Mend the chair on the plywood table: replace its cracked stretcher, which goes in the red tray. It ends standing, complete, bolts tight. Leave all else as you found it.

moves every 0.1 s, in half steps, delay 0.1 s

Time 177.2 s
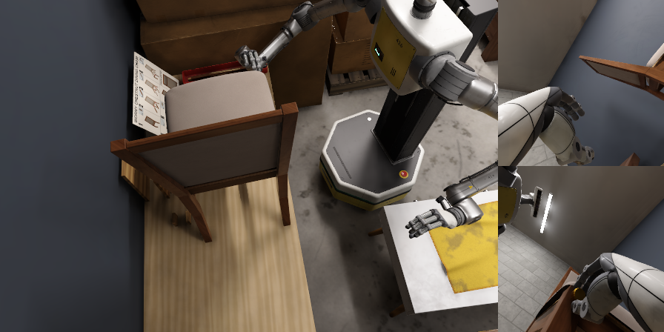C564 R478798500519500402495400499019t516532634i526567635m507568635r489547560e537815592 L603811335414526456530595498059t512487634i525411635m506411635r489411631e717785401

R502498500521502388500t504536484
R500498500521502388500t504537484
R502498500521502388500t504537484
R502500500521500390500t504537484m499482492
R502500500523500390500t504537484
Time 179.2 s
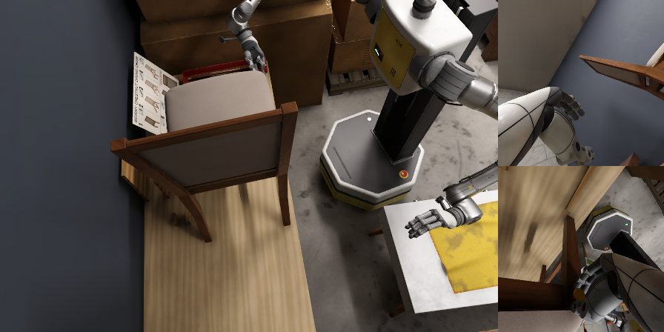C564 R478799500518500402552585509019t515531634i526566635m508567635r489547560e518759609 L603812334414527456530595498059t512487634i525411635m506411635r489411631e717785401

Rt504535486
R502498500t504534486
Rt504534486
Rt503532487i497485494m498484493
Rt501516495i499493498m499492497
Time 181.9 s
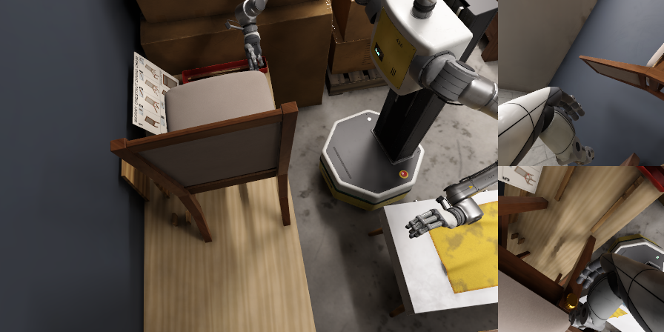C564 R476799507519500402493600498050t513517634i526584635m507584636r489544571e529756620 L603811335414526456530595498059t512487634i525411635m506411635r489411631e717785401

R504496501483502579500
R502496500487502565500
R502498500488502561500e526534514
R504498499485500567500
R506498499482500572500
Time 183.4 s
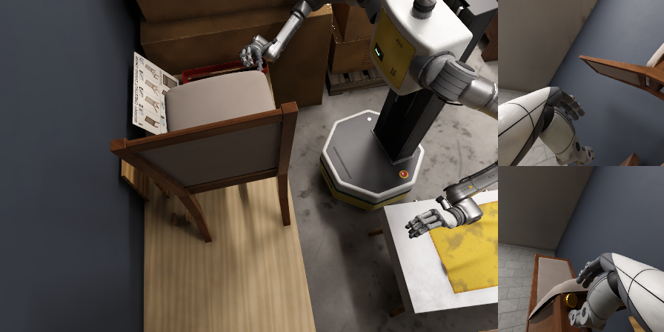C564 R476798508517500402452413491050t513517634i526584635m507584636r489544571e544806609 L603811335414526456530595498059t512487634i525411635m506411635r489411631e717785401

R502500498479498612500
R500500498479498614500
R500498498481496612500
R500498498481496612500
R502496500481498612500
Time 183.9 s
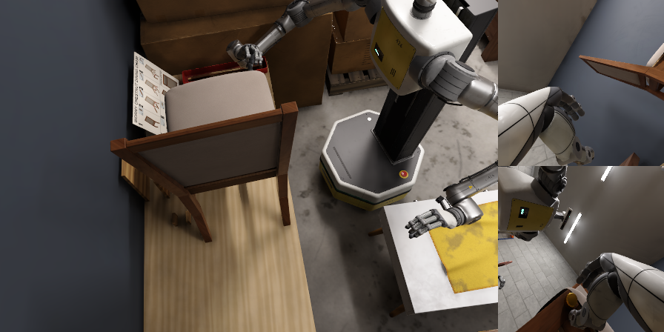C564 R476799507517499401549413509050t513517634i526584635m507584636r489544571e527807590 L603811334414527456530595498059t512487634i525411635m506411635r489411631e717785401

R502496500481498612500
R502496500483498613500
R500498500483498613500e477448521
R500498502481500614500
R500496502481500614500
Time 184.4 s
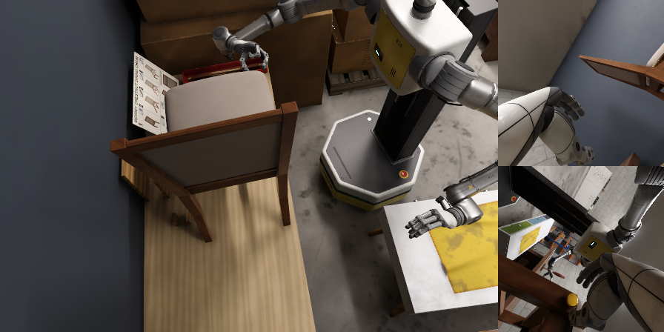C564 R476799507518499402598498518050t513517634i526584635m507584636r489544571e517797587 L603811334414526456530595498059t512487634i525411635m506411635r489411631e717785401

R502498502483500613500
R502498502483500613500
R502498502481500612500
R502498502481500612500
R500498502479502612500
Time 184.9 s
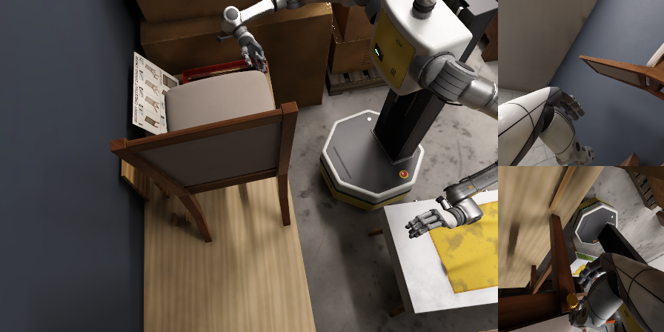C564 R476799507519499402552585509050t513517634i526584635m507584636r489544571e523791601 L603811334414526456530595498059t512487634i525411635m506411635r489411631e717785401

R502496502479502612500
R502496502479502612500
R502498500479502612500e591574514
R502498500477502612500
R502498500477502612500e601618455
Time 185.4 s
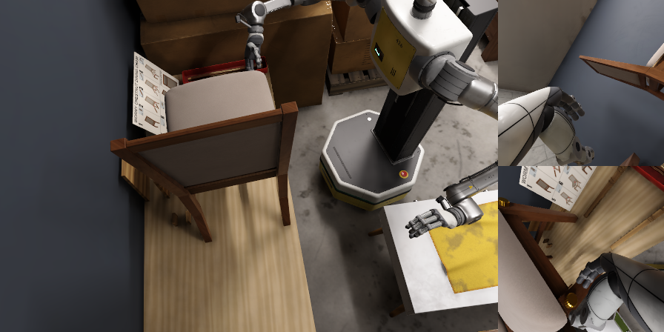C564 R476799507520500402455589491050t513517634i526584635m507584636r489544571e542801611 L603811335414526456530595498059t512487634i525411635m506411635r489411631e717785401

R502498500477504612500
R502500500475504610500
R502500500478504604500
R500502500485504569500
hold
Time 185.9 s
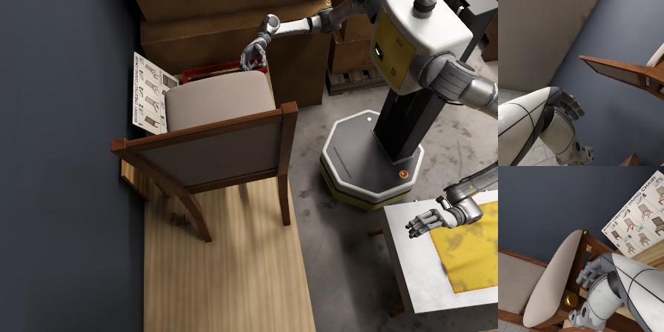C564 R476798508519501402402509481050t513517634i526584635m507584636r489544571e565830592 L603811335414526456530595498059t512487634i525411635m506411635r489411631e717785401

R500500500496500503500
hold
R502498502498500500500
R502498500t500501500i500498500m500498500
R504498488t501504500i500495500m500495500
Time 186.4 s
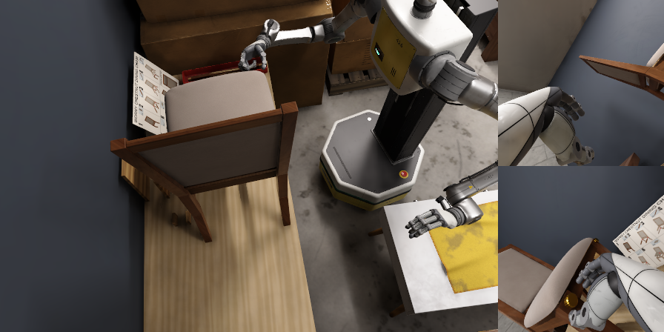C564 R476799507518500402402497482050t513517634i526584635m507584636r489544571e567834586 L603811334414526456530595498059t512487634i525411635m506411635r489411631e717785401

R507498475t501508501i500492500m500492500
R508498471t502510501i500490500m500490500
R507498475t502510500i500489500m500489500
R504498482t502510500i500489500m500489500
R503498490500502502500t501504500i500495500m500494500
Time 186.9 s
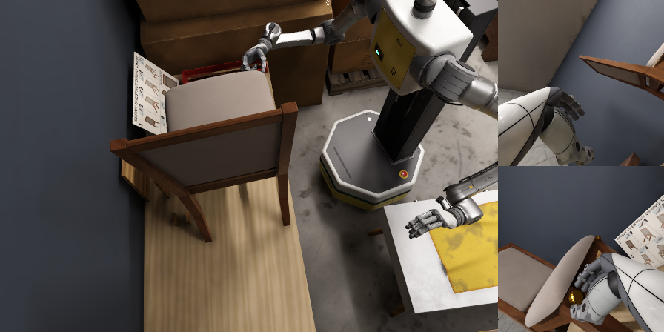C564 R477798502518499402402497482028t515528635i526572636m507572636r489544571e567835584 L603812334414526456530595498059t512487634i525411635m506411635r489411631e717785401

R503498496t500499500i500499500m500498499
Rt501513496i499494498m499493497r500500499
Rt503528489i498487495m499487493r500500497
Rt505538483i497481492m499481491
R502498500t504537484r500500497
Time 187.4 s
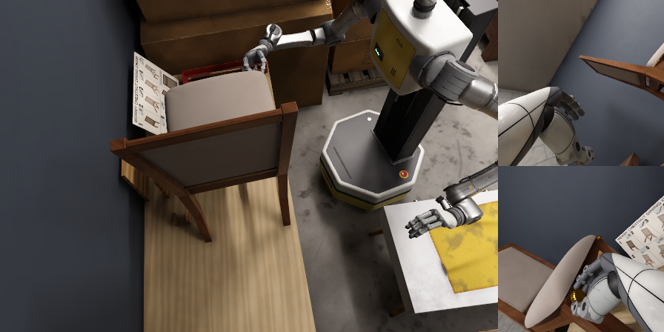C564 R477798500517499402402496483020t515532634i526567635m506568635r489544570e567835583 L603811334414526456530595498059t512487634i525411635m506411635r489411631e717785401

Rt504537484i496481493m499481492r500500497
Rt504537484r500500497
Rt504537484r500500497
Rt504537484r500501497
R502500500500498498500t504537484r500501497
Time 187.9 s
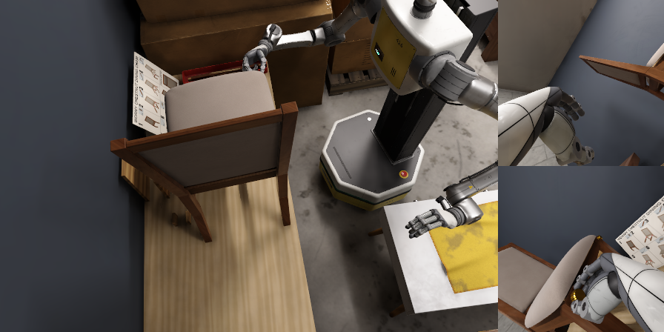C564 R478798500517499402402496483018t516532634i526567635m506567635r489544565e567835583 L603811334414526456530595498059t512487634i525411635m506411635r489411631e717785401

R502500500504498482500t504536484m500482492r500501497e489488523
R502500500507500463500t504536485
R502498500511500435500t503535485i497482493r500501498
R502498500516498411500t503535485m500483492
R502498500520498398500t503534485r500501499e410398585
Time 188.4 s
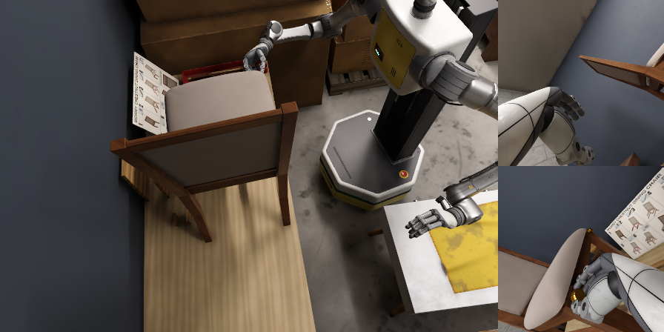C564 R478798500518499402404522482018t516532634i526567635m506568635r489545561e562829593 L603811334414526456530595498059t512487634i525411635m506411635r489411631e717785401

R502498500520500392500t503534485
R502498498521500390500t503534485
R502498498521498390500t503534485
R502498500520498392500t503535485
R502498500520498392500t503536485
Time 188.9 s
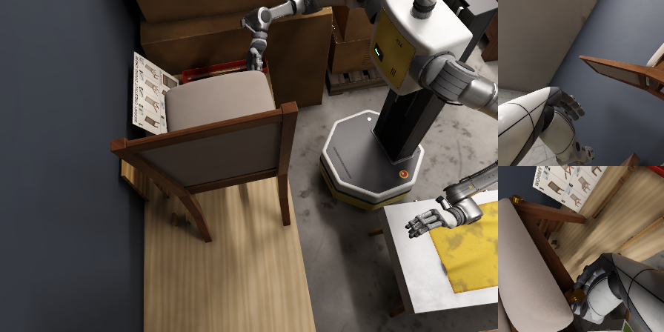C564 R477798500517499401465593493018t516532634i526567635m506567635r489546560e539805605 L603811335414526456530595498059t512487634i525411635m506411635r489411631e717785401

R504498501520498392500t503536484
R504498499519498391500t503535485
R504498499519498391500t502535485e446492438
R504498501519498391500t502534485
R504498499519498391500t502534485
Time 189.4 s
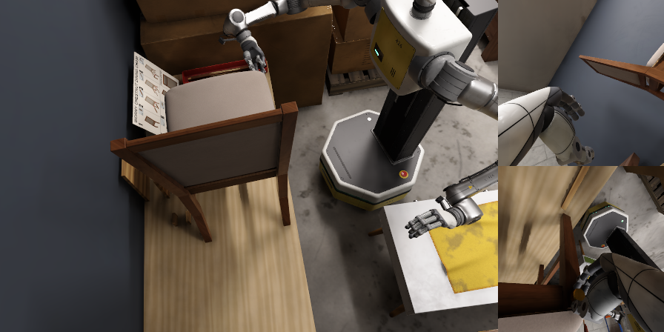C564 R477799500517500401559580510018t516532634i526566635m506567635r489546560e522796595 L603811334414526456530595498059t512487634i525411635m506411635r489411631e717785401

R504496499518500391500t502534485
R504496501518500391500t502535485
R504496501516500393500t502535485
R502498500516500393500t502535485
R502498500517502391500t502535485
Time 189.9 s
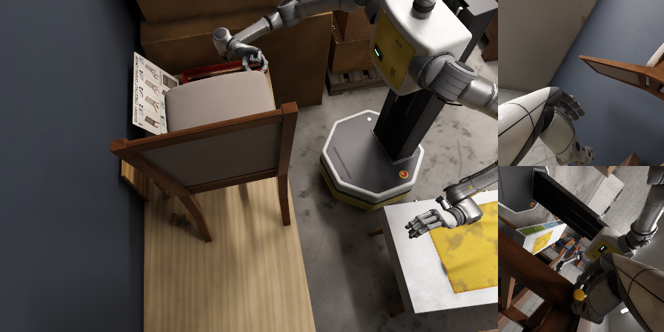C564 R478799500518501402598493518018t516532634i526566635m506567635r489546560e517801582 L603812334414527456530595498059t512487634i525411635m506411635r489411631e717785401

R502498500518502391500t502535485
R502498500516502391500t502535485
R502498500516502391500t502535485
R502498500519502390500t502535485
R502498500519502390500t502535485
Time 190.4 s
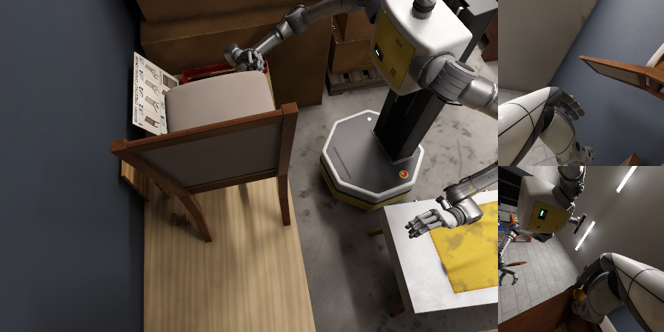C564 R478798500519500402548413509018t516532634i526566635m506567635r489546560e528812584 L603811334414526456530595498059t512487634i525411635m506411635r489411631e717785401

R502498500518502391500t502535485
R502500500518504391500t502536485
R502500500518504391500t502536485i497482493
R502500500519502390500t502536485
R502498500520502392500t502536485i496482493
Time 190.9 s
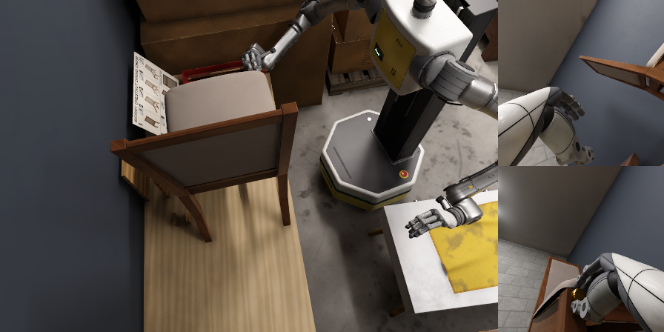C564 R478798500519500402453412491018t516532634i526566635m506567635r489546560e546815601 L603811335414526456530595498059t512487634i525411635m506411635r489411631e717785401

R502498500520502392500t501535485m500484493
R502498500520502392500t501535485
R502498500522500392500t501535485
R502498500522500392500t501536485
R502498498522500392500t501536485
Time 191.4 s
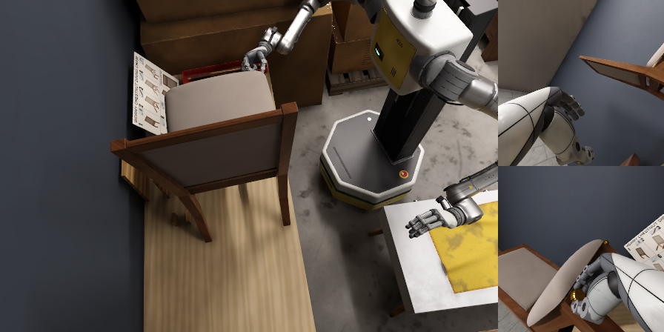C564 R477798500519498402402493482019t516532634i526566635m507567635r489546560e552802617 L603811335414526456530595498059t512487634i525411635m506411635r489411631e717785401

R503498496522498392500t501535485e421328536
R502500498519498404500t501535485
R502500500517500418500t501535485
R500500502518500424500t501535485e447388487
R500500502519498416500t501536484
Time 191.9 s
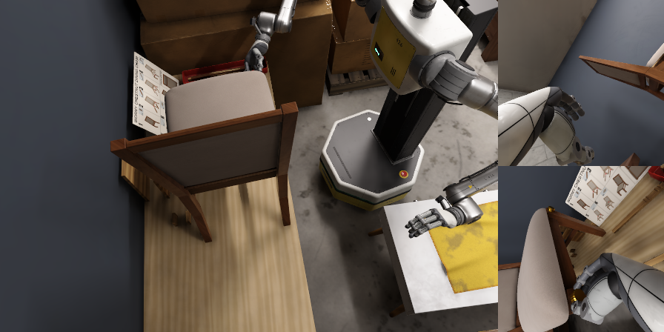C564 R477799500517498402434574487019t515531634i526566635m507567635r489546560e536764624 L603811335414526456530595498059t512487634i525411635m506411635r489411631e717785401

R502500500519498402500t501536485m499485494
R502496498517496401500t501537485
R500496498516496411500t501536485i497483493m498486494
R500496498514496423500t501535486m498487494
R500496498513498433500t501534486i497483494m499487494
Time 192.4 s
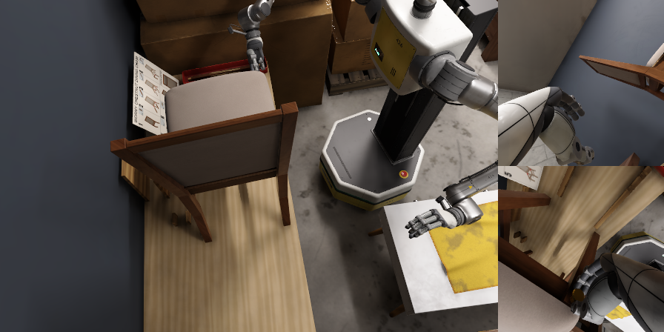C564 R478799500517499401509600501019t515531634i526566635m507566635r489546560e525757616 L603811335414526456530595498059t512487634i525411635m506411635r489411631e717785401

R498498500510498441500t501534486
R496498499509498445500t501533487i496482493m500491496
R494500497509498451500t500531488m500492497
R494502497508500455500t500530488m500493497
R494504497504500470500t500529489m500494498
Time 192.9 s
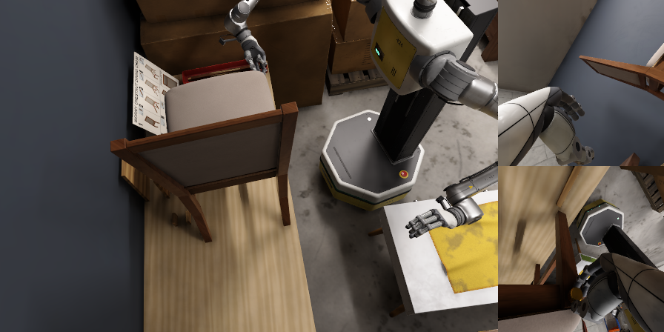C564 R479798500518500402558581511017t516532634i527568636m507563634r489546560e517760608 L603811335414526456530595498059t512487634i525411635m506411635r489411631e717785401

Rt500528489i496482493m499495498
Rt500528490m499497499
Rt499527490
Rt499523492i497485495m500498499
Rt499510497i499493498m500499499
Rt500499500i500501500m501500500
Rm500501500
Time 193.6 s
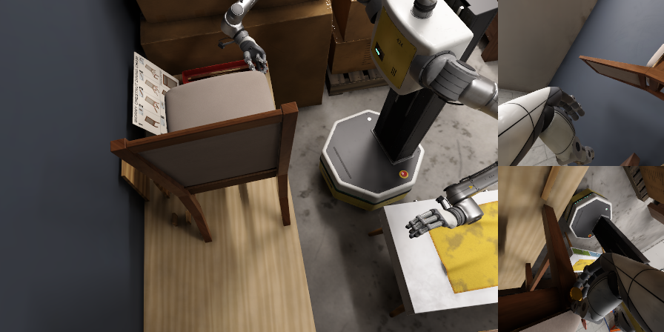C564 R479798500519500402568572513017t516532634i526568636m506562634r489546560e515761605 L603811335414526456530595498059t512487634i525411635m506411635r489411631e717785401

Ri500501500m500501500
R494502497500502500500t500501500i500501500m500501500
Rt500499500i500503500m500501500
R496502497t499496500i500507500m500507500r500499502
Rt499492500i500511500m500514500r500499506
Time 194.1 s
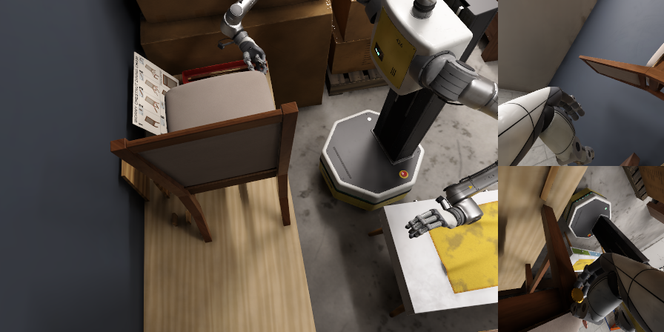C564 R478798500518500402569571513023t515529634i526570636m507565635r489546560e515761605 L603811335414526456530595498059t512487634i525411635m506411635r489411631e717785401

Rt499491500i499514500m500519500r500499507
Rt499492500i499515499m500514500r500499506
Ri499512499m500506501r500499505
Rt500498500m500500501r500499504
Ri500497501
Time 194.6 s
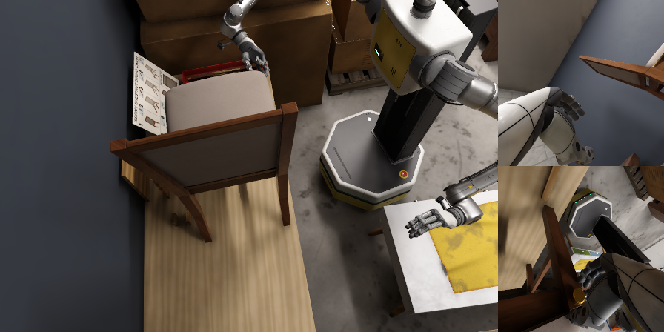C564 R478798500518500402568572513052t513518634i525589635m507585635r489544569e515762605 L603811335414526456530595498059t512487634i525411635m506411635r489411631e717785401

Ri501493501
hold
Ri500494500
R502498500i500496500
hold
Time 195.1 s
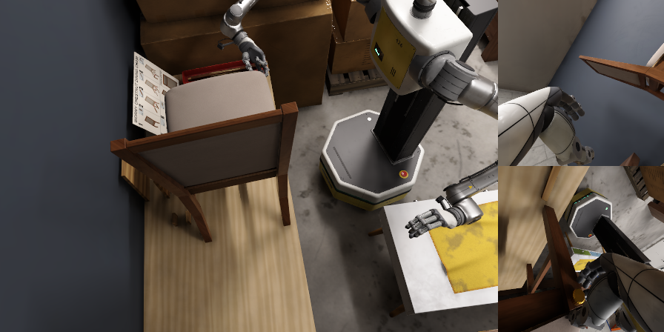C564 R478799500518500402568572513050t513518634i526585635m507584636r489544571e515762605 L603811335414526456530595498059t512487634i525411635m506411635r489411631e717785401

R501498504
R500498512
R496498530i500501500
R494498546497500504500
R495500540493500537500i500502500
